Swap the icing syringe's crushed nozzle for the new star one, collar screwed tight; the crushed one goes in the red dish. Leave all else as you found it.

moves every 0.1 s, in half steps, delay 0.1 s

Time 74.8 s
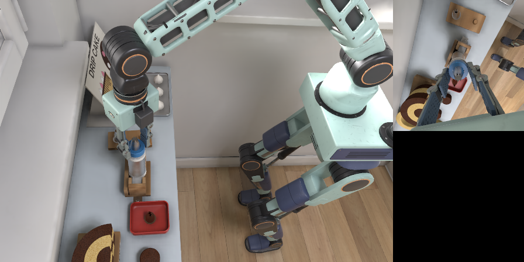C554 R479659354500600499584500554043e554561391

R502500501502604501500
R501500503502606501500
R499500502501604498500
R499500502501604498500
R502500501502604501500
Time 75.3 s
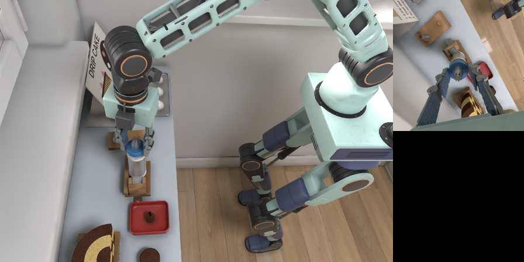C554 R479659354500600499592500460043e556561385

R502500501502604501500
R502500501500604500500
R500500500500604500500
R500500500502604501500
R500500500502604501500
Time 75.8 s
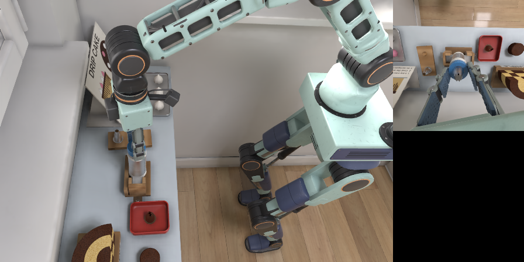C554 R479659354500600499519499402043e558560379

R499500502502604501500
R499500502502606501500
R501500503502604501500
R502498501503604499500
R502498501503604499500
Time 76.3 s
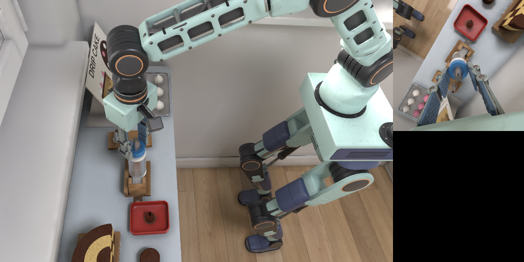C554 R479659354500600499429499430043e560561372

R500498500503604499500
R502498501502604501500
R502498501502602501500
R500498500502586501500
R500498500500568500500
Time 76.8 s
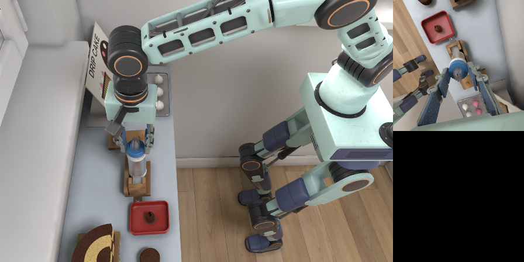C554 R479660354500600499400500510043e562562367

R500498500500552500500
R500498500500536500500
R500498500500520500500
R500498500500510500500
hold
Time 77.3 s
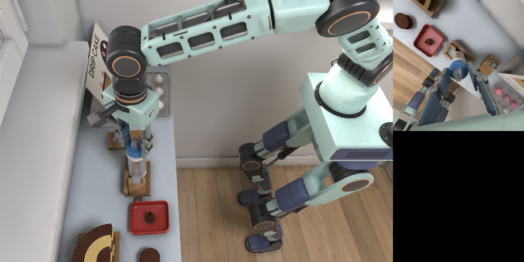C554 R479659354500600500413500549043e562563364

hold
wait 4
R499498502500504500515
hold
hold
hold
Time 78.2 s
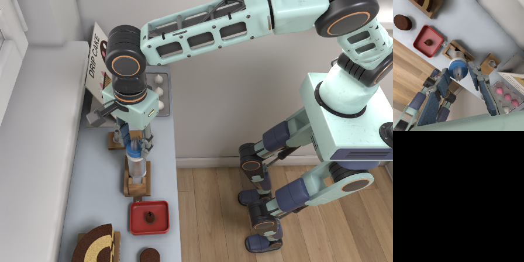C554 R479659354500600500414500550056e562564364

R501500498
hold
R500484500
R500458500
R502436501498496504500
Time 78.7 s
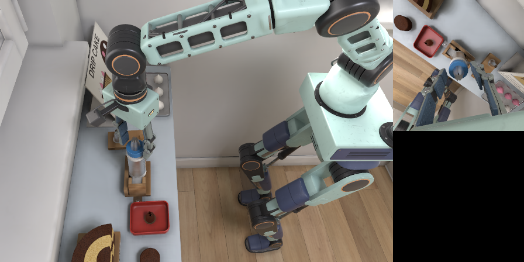C554 R479657354500600500414500551058e563562365

R504426500497490510500
R515430506496484516512
R529444509495478522500
R540460514496474525500
R548470516496472525500
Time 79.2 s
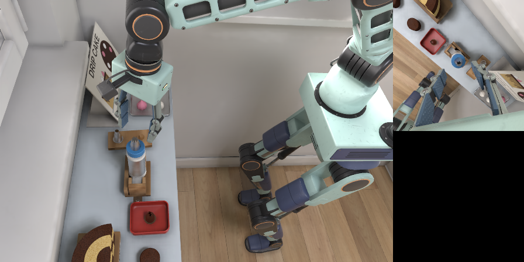C554 R482641355488599496409491541068e575550370

R545480517497476523500
R536486513498482517500
R523492508500490509500
R508498502501496503500
hold
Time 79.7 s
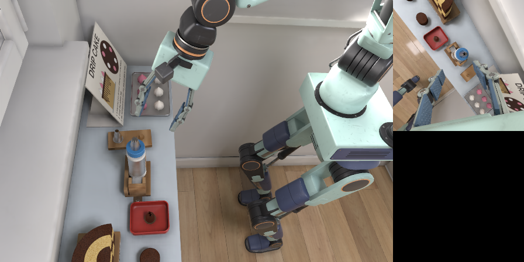C554 R493635359471595490406474523070e594538382

R498502499500500500500
R500500500
hold
hold
hold
